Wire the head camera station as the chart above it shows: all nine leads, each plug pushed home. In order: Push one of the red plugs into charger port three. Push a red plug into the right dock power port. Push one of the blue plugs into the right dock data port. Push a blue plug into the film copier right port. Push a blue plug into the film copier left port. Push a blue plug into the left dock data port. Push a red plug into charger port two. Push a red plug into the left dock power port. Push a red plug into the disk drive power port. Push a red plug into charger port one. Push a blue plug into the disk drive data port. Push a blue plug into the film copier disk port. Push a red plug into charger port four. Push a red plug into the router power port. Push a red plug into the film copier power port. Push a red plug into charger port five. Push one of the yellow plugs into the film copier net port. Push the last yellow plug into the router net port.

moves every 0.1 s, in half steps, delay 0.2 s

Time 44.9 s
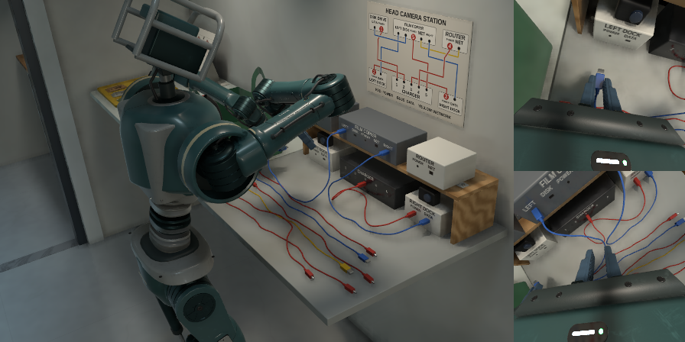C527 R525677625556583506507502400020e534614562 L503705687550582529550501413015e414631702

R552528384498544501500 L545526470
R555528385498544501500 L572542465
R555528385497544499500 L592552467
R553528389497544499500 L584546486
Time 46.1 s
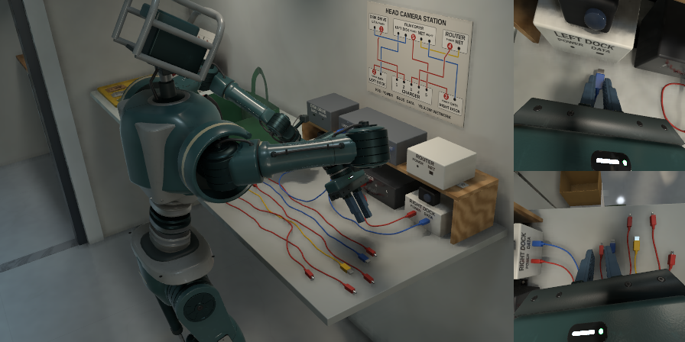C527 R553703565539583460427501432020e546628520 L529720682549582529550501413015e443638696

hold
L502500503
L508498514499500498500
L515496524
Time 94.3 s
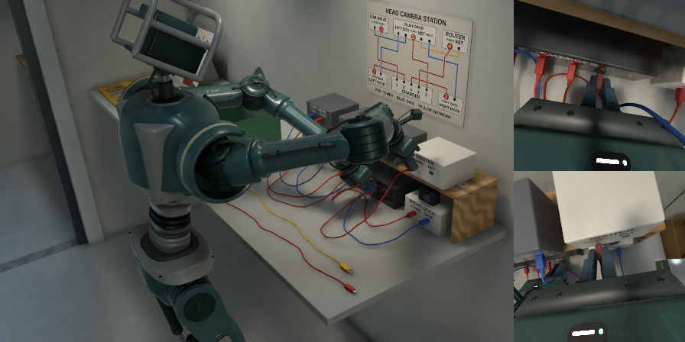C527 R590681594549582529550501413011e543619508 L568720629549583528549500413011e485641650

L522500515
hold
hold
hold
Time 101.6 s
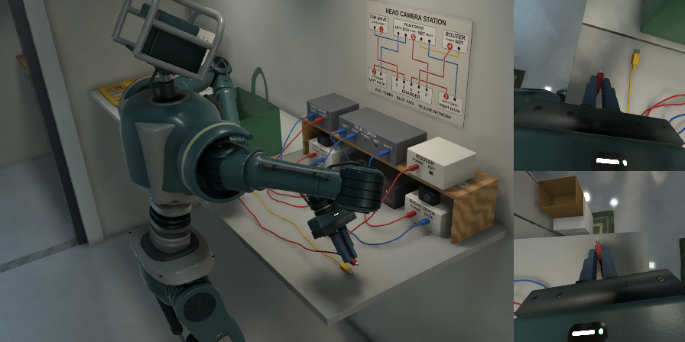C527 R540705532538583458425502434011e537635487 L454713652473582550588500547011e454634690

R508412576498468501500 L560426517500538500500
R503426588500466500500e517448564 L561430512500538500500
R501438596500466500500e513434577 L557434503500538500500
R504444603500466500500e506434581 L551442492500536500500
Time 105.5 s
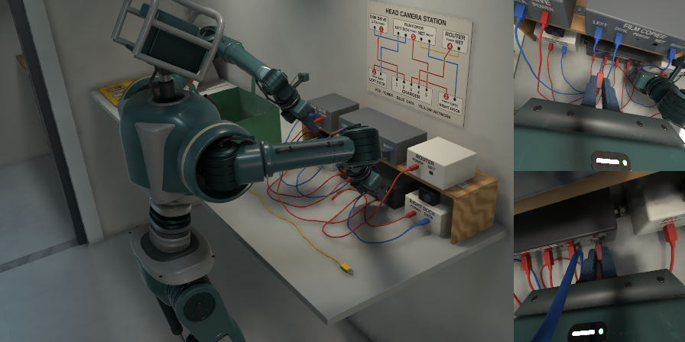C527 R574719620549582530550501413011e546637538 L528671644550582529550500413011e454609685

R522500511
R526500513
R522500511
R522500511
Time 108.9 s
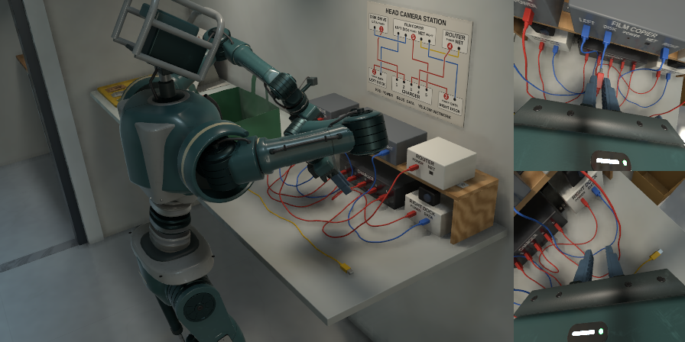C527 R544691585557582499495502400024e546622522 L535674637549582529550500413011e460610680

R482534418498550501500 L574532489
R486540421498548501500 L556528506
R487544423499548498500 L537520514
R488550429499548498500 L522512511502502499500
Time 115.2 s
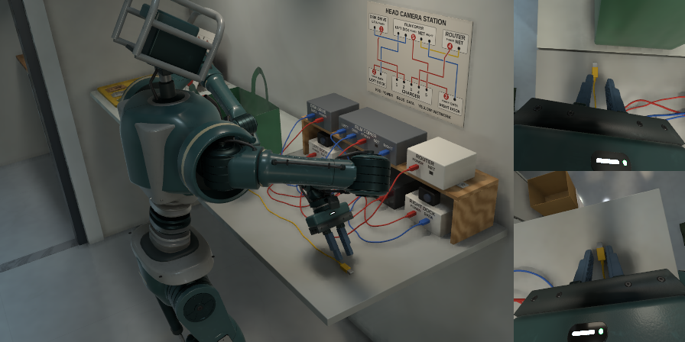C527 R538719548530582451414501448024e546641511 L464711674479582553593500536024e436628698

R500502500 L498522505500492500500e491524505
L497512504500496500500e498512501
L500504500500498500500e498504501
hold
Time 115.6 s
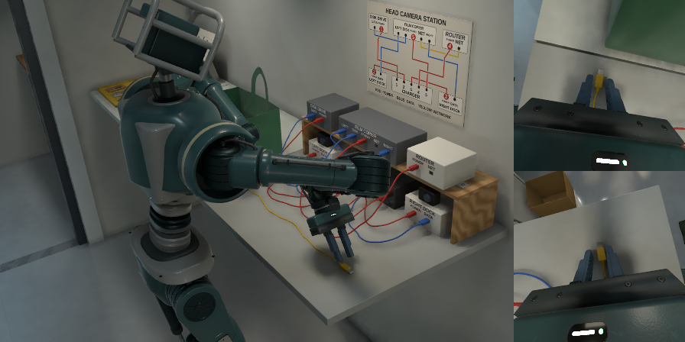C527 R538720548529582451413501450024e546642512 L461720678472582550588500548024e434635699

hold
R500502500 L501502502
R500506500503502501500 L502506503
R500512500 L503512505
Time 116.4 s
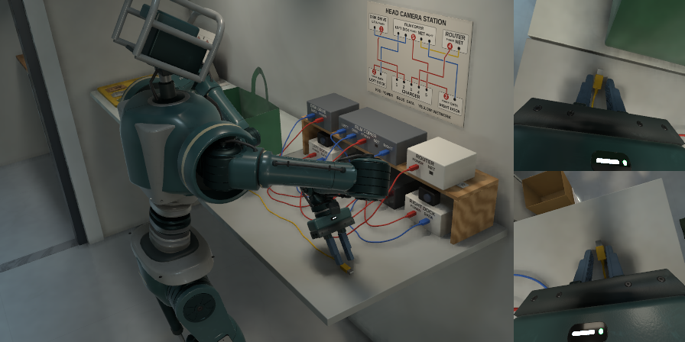C527 R538723548528582451413501451024e546644512 L462723679472582550587500550024e435637698

R500510500e501498506 L500510500
hold
R500500500 L500500500
R500500500500500500476 L500500500500500500476
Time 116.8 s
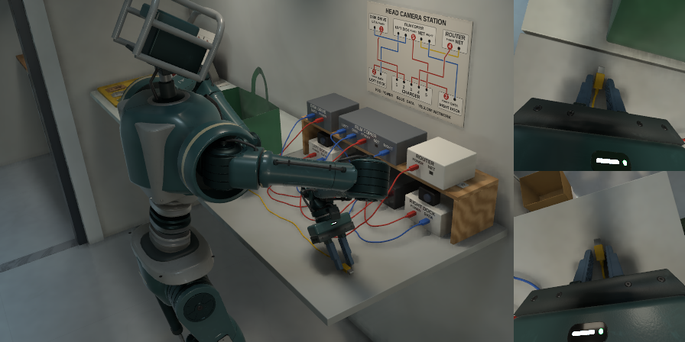C527 R538727548528582451413501451024e546645514 L462727679472582550587500550024e435641698

hold
hold
hold
hold
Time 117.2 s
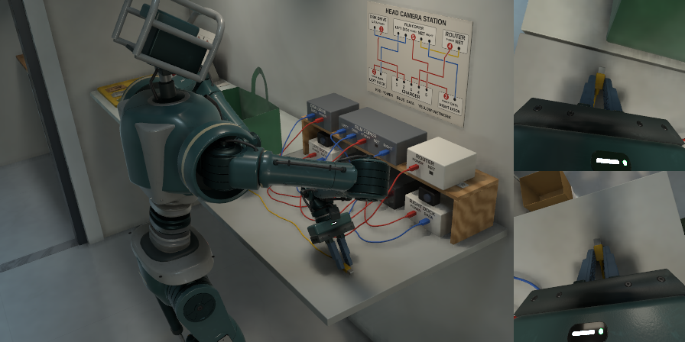C527 R538727548528582451413501451015e546645514 L462727679472582550587500550016e435641698

hold
R496482505 L502472492
R493464508500498500500 L507440480500502500500
R493444513500488500500 L519416464500514500500
R495432516500474500500 L533404452500526500500
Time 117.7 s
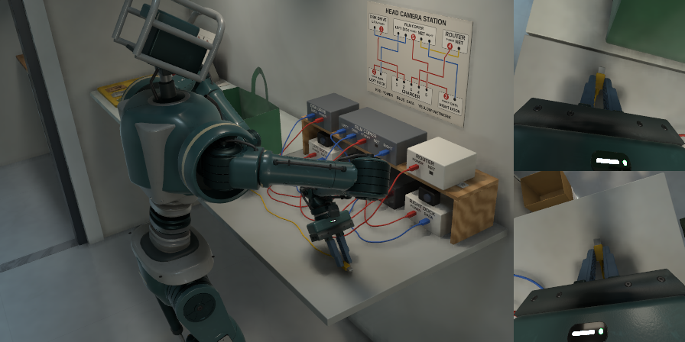C527 R537724549529582451413501451015e546644514 L462723678472582550587499549015e435640698

R504428520500464500500 L554410440501534502500
R514432522500460500500 L569426430501540502500e581454464
R528434526500458500500 L581440423500542500500e593442449
R538438527500458500500 L586450420500544500500e592444435
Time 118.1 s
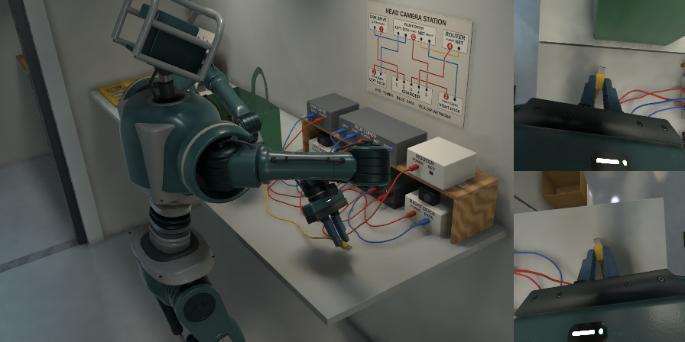C527 R537711552537582457423502436015e546636513 L469705669481582554594499534015e441631696

R547444527500458500500 L588454419498544501500e579454433
R554450527500456500500 L588456419498542501500e569448427
R557454528499456498500 L586456420500542500500e559452429
R557456528499456498500 L588456419499544498500e546464435
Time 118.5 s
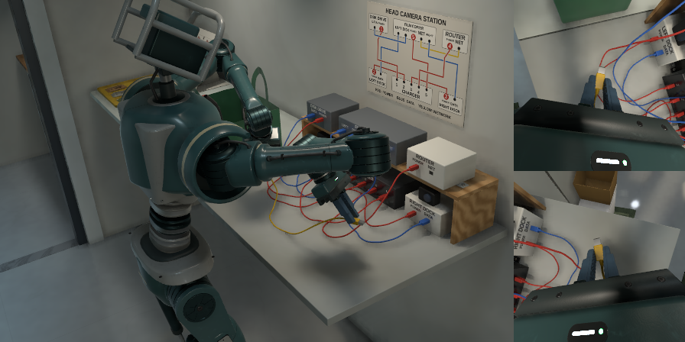C527 R546696558550582473451502413015e545627508 L490692649502582558600500497015e461619683

R557458528500458500500 L586458420499542498500
R557456528500458500500 L587456422499542498500
R559456529502456499500 L595458424500544500500
R559460529502456499500 L601468435500544500500
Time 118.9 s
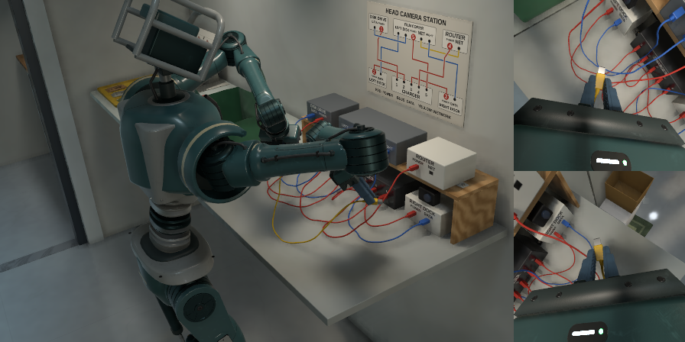C527 R559686564557582491482501402015e541621499 L509683630520582554594500465015e472611668

R561468532500456500500 L612482458499544498500
R563478536500456500500 L623498482499544498500
R564492538500456500500e497500495 L623514507499542498500
R563506536499458498500e502502503 L618524524499542498500
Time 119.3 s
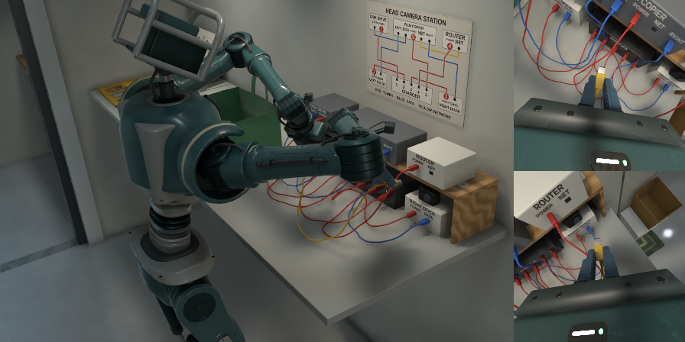C527 R573678571557582510516501401015e538620492 L532677618536582545577501436015e478609657

R549516530501464497500e505508509 L600524527501536497500
R533520523502472499500 L575518525501528497500
R519516514500482500500 L545512516499518498500
R511510508500490500500 L525510511500508500500
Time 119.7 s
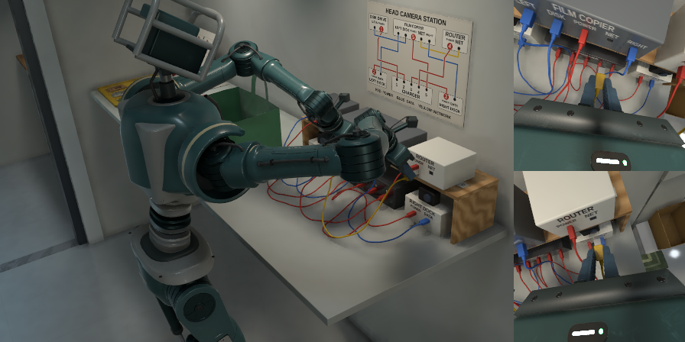C527 R585679578552581526543501410015e538620492 L556681621548582532555501417015e480616657

R505506504 L514506508500504500500
L506502503
hold
R500500500
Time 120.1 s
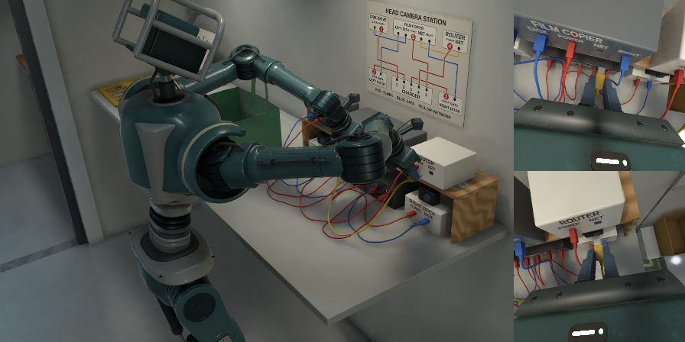C527 R587681580550581530549501413015e539622493 L561682622550582529549500413015e481619657

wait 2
R516500500498498501500 L508500514
R531498503 L516500528
R529500507499498503500 L519502526
R519500510 L518502515
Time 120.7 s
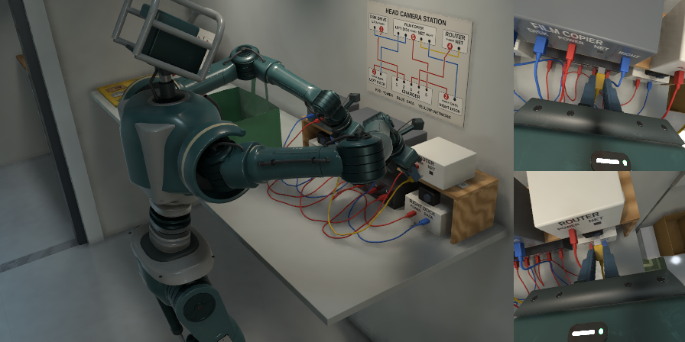C527 R589681580550581530550501413015e539622493 L562682624550582529550500413015e481619657

R517498509 L514500508502500499500
R514498508 L514498508
R514500508 L514500508
R514500508 L515500510
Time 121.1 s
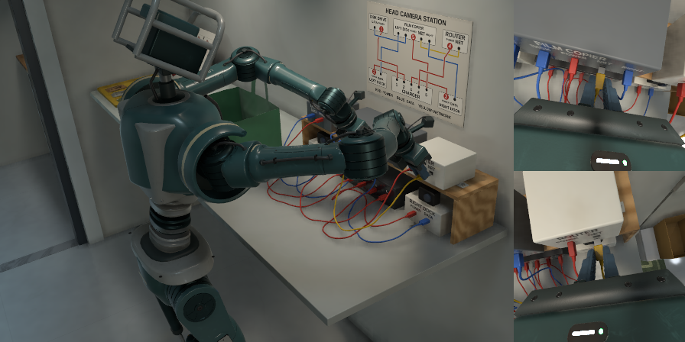C527 R594681582549582530550501414015e540622497 L566683628550582529550500413015e481621658

R517500509 L517500511
R520500512501500497500 L521500513
R523500512 L521500513501500497500
R526500513 L525500516
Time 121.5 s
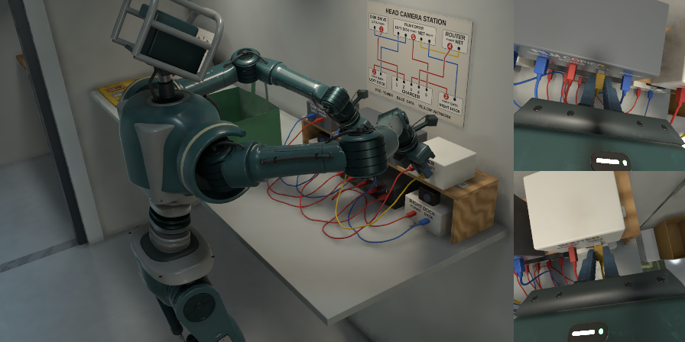C527 R596681583548583529550501414015e541622499 L568682629549582529550501413015e482622656

R523500512 L525500516
L518500513
hold
hold
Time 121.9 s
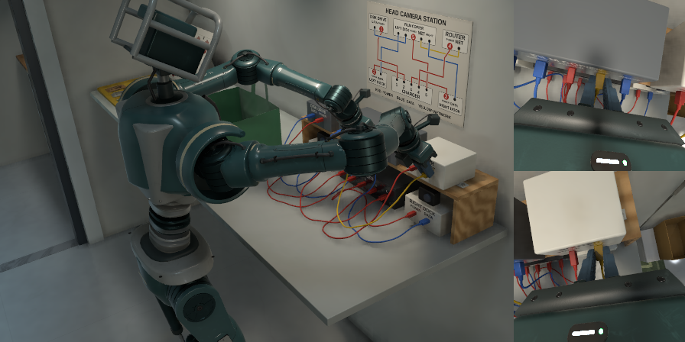C527 R597681584548583529550501414015e542622501 L569682630549583528550501413015e482623656

R510500506 L509500509
R504500503 L502500503
R500500500 L498500501
R499500498 L497500499
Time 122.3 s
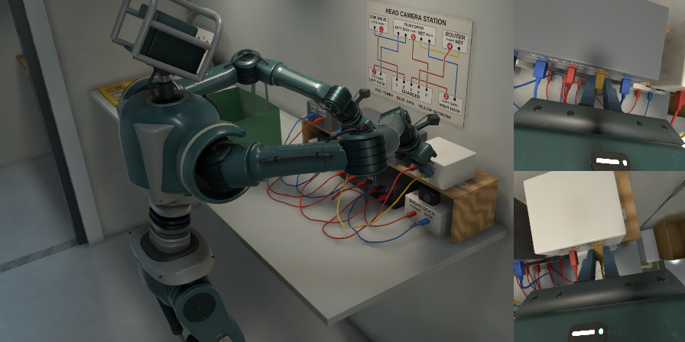C527 R597681584548583529550501414015e542622500 L569682630549582529549501413015e482622656

hold
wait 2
R497500499
R496500497
L496500500
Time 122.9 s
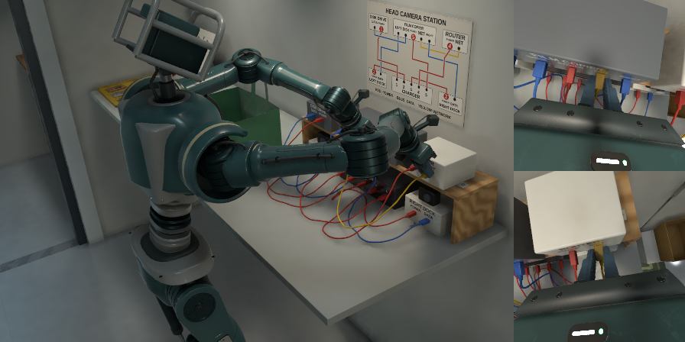C527 R597681584549582530551501414015e541622499 L569683630551581529549500413015e482622657

hold
hold
R499498498500500500500 L499498498500500500500
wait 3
R500500500 L500500500
hold
hold
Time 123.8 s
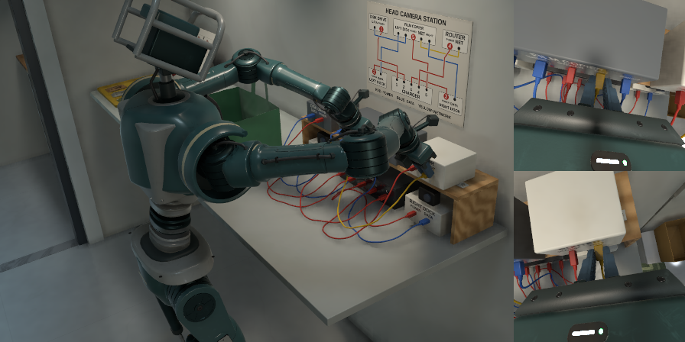C527 R597681584549582530551501414015e541622499 L569683630551581529549500413015e482622657

hold
R499500498500500500511 L499500498500500500511
hold
hold
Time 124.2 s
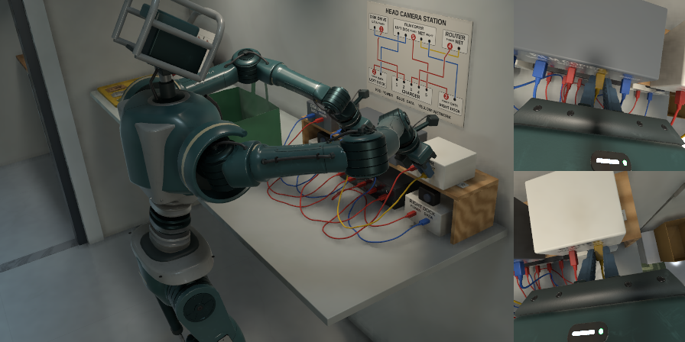C527 R597681584549582530551501414016e541622499 L569683630551581529549500413015e482622657

hold
R497496499 L496496500
R483484491498500501500 L478482489
R466472480 L455468477499500503500
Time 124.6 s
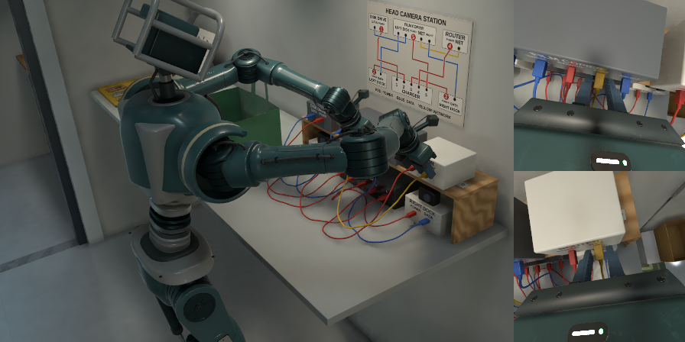C527 R597681583549582530551501414026e541622499 L569682629551581529549500413026e482622657

R446470468499500503500 L428468465497500504500
R432474460498500505500 L408478457497500504500
R427484458495500507500 L398490456497500506500
R424494458495500507500 L395502462496498509500
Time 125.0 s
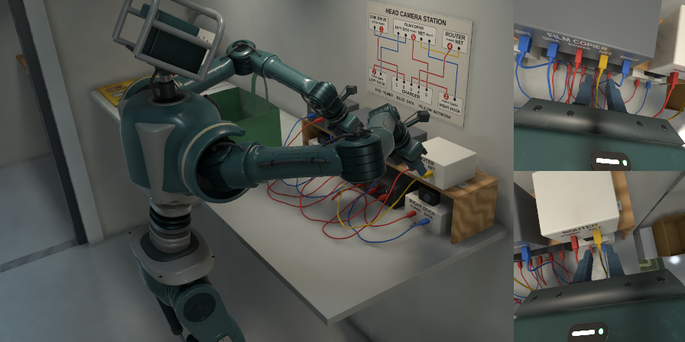C527 R588676578548582529551501414026e539621493 L557677624550582528549500413026e479616660

R424502458495500507500 L392514482494498510500
R424510458493500508500e474506457 L394524506496500509500
R426518461493500508500e476506465 L403534535496500509500
R427530467495500507540 L411538558493498508540
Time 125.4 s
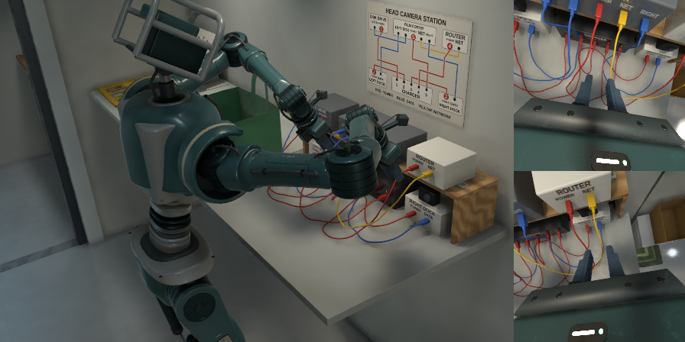C527 R571675569544586527551501414026e533622482 L533678618545586526549500413026e473611666

R435544477496500509540 L422534573493498508540
R449540490494500510539 L433520581496500509540
R473492501493500508500 L450480578496500509500
R499442510495500507500 L468442566496500509500e417472539
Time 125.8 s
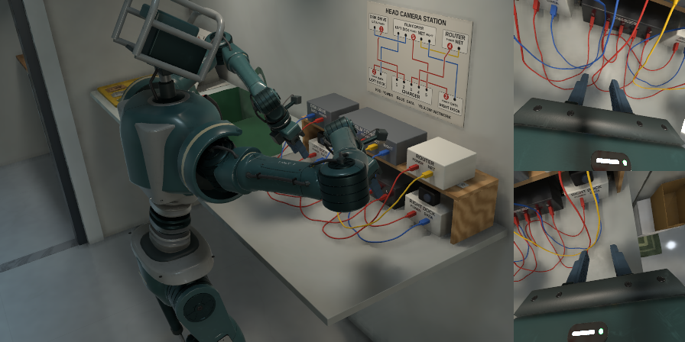C527 R556682562539589523551501414044e528625475 L515685632540589522550499413044e461613681

R508434510497500506500 L487432542497500506500e444466515
R508450507497500504500 L502440520498500505500
R509468504497500504500 L508460510
R505482502 L506476506
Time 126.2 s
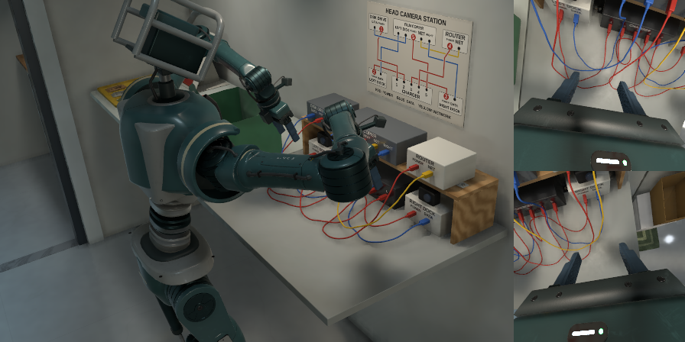C527 R555672564535592520551500414070e529621478 L509673644535591520550500413071e444609690

R503492501 L502488503
R501496502 L500494500
hold
L502500499498500501500
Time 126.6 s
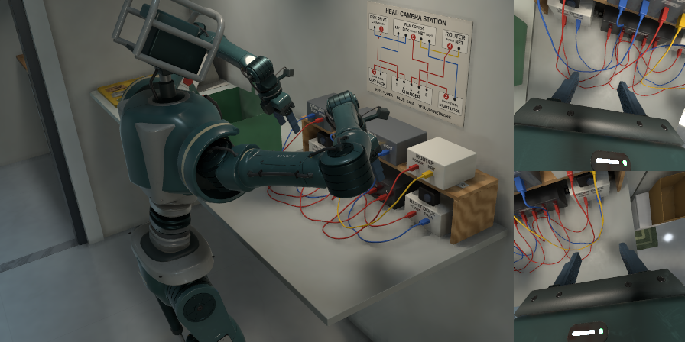C527 R556668564533592520551500414070e530619479 L510669645534592520550500413071e442607690

hold
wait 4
R503500501
hold
hold
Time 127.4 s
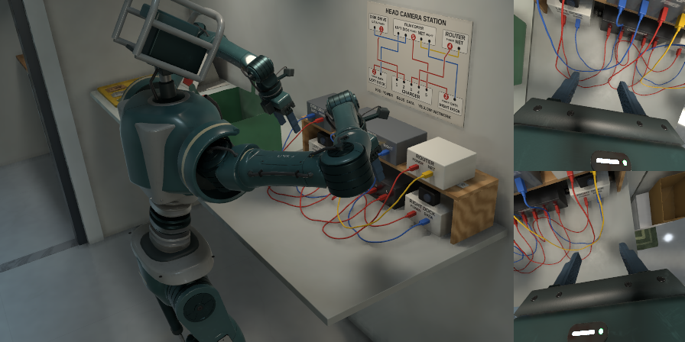C527 R556668565533592520551500414070e530619479 L510668645534592519550500413071e442607690

hold
hold
hold
hold
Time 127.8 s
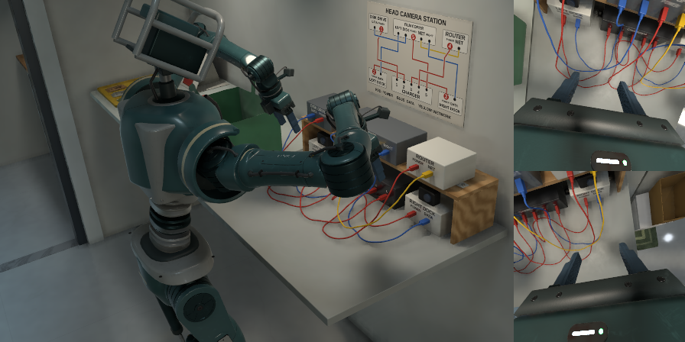C527 R556668565533592520551500414070e530619479 L510669645534592519550500413071e442607690

hold
hold
hold
hold
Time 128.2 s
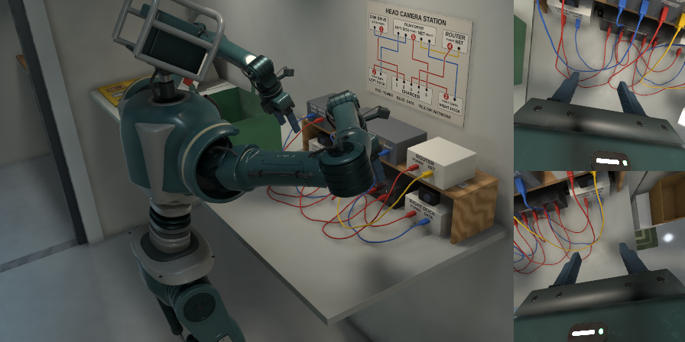C527 R556668565533592520551500414070e530619479 L510669645534592519550500413071e442607690

done
